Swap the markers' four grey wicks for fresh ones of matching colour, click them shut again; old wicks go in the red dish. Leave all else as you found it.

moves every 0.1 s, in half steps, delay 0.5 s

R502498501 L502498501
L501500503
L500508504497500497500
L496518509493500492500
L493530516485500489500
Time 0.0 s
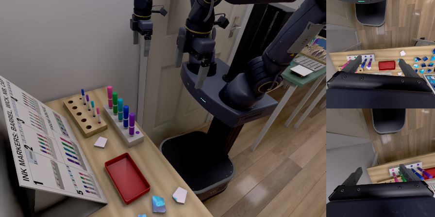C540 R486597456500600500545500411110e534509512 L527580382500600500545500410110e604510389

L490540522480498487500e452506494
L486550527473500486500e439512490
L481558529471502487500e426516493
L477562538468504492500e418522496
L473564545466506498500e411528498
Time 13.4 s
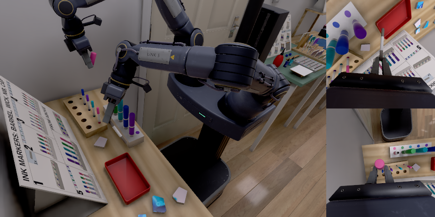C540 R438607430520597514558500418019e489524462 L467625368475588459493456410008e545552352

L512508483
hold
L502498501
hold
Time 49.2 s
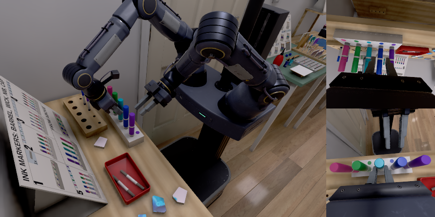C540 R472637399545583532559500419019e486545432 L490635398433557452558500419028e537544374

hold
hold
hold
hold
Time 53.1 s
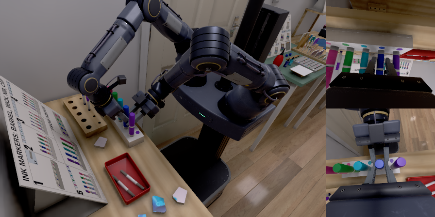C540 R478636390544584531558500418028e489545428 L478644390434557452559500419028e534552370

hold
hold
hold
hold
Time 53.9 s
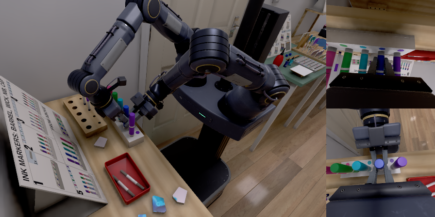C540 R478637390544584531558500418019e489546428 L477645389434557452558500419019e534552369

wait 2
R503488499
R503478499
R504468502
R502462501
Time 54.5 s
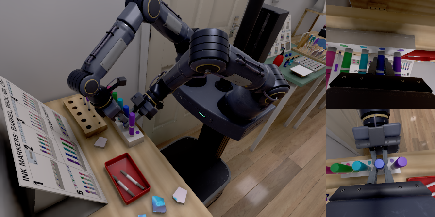C540 R478637390544584531558500418019e489546428 L477645389434557452559500419019e534552369

R502446501
R500422500499500502500 L502498501500502500515
R495404496495500506500 L502498501499502502509
R487396490490500513500
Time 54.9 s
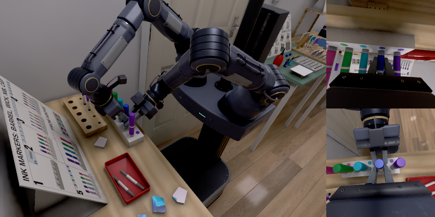C540 R478634390544584531558500418019e489545428 L477644389434557452559500419019e534552369

R480388482486500522500
R472382479483500528500
R469380475481500529500
R469382475478500530500 L502494501
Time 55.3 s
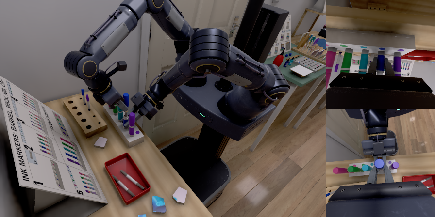C540 R478621390543585530558500418019e492539431 L477645389433557452558500418019e534552369

R469380475480500530500 L502472501
R471382476480500530500 L502448501
R477400479482500525500 L503438499
R481418483487500520500 L502442501
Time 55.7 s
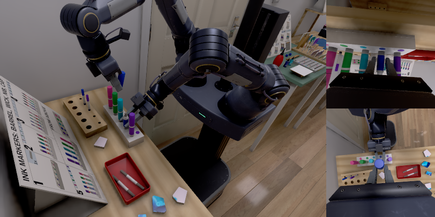C540 R473596385528594520558500418019e498528438 L477645390433557452558500418028e534552370

R489454491492500512500 L502466501
hold
hold
hold
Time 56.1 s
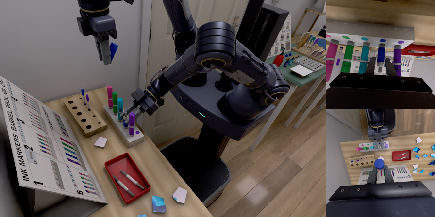C540 R466571380507600504558499418019e504522443 L477637389433557452558500418028e537548369

hold
hold
L502498501500500500472
hold
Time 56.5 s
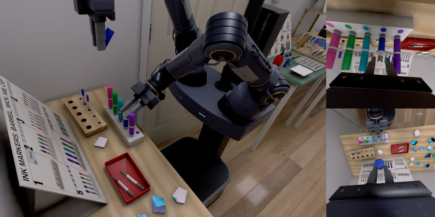C540 R464562378500600499558500418019e506521443 L477632390433557453558500418028e541542368

hold
hold
hold
hold
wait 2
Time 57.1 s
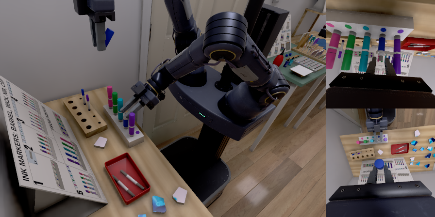C540 R464563378500600499558500418019e506521443 L477632389433557452558500418017e541542368

L502478501
L502438501
L502406501
L502390501
L502412501501504487500
L504450500501514468500e548472480
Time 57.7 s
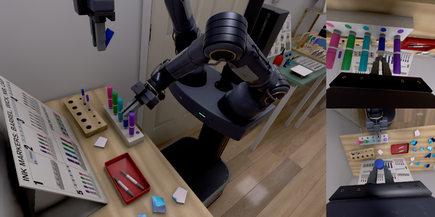C540 R464563378500600499558500418019e506521443 L477631389433557452558500418008e541542368

L507478499500522452500e534490473
L511492494498528445500e521502472
L515500481497532444500e511510470
L519508458492536444500e505518465
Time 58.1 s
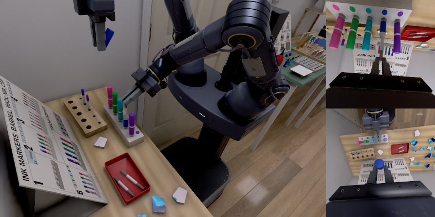C540 R464563378500600499558500418019e506521443 L477614390433557453558500418008e552531368

L520524436487538446500e497528463
L517542418484540447500
L513556407483540449500
L508570398484540447500
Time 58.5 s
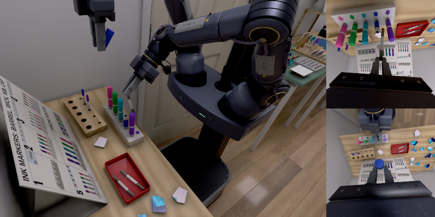C540 R464563378500600499558500418019e505521443 L479607389448576462542484411008e560527363

L501578400483538449500
L493576407481534454500
L491566422480530461500e450566495
L491552441484524471500e459554499
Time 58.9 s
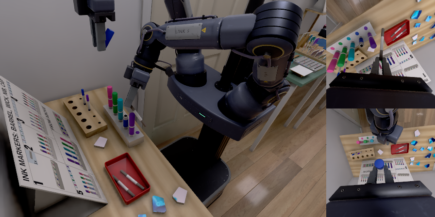C540 R464563378500600499558500418019e506521443 L482612376473590466506466406008e560533355

L493532462489516484500
hold
L501500498498502499500
L501498503
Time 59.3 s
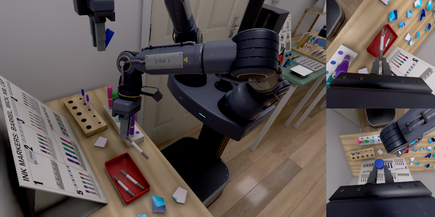C540 R464563378500600499558500418019e506521443 L482628354498592460467461414008e551545351

hold
hold
hold
L503520503
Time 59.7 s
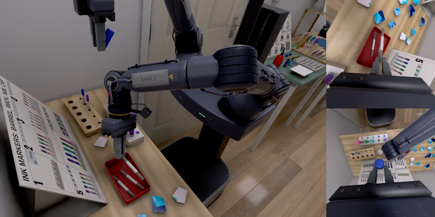C540 R464563378500600499558500418019e506521443 L481636345506588453451461422008e546553351

L503542503
L503548503
L501544503
L502540501
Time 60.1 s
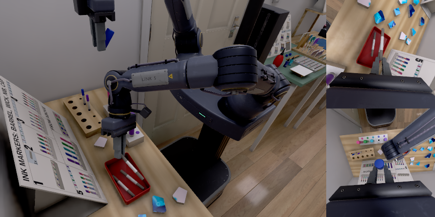C540 R464563378500600499558500418019e506521443 L481636345506588453451461422008e546553351

L502536501499500502514
L502522501
hold
hold
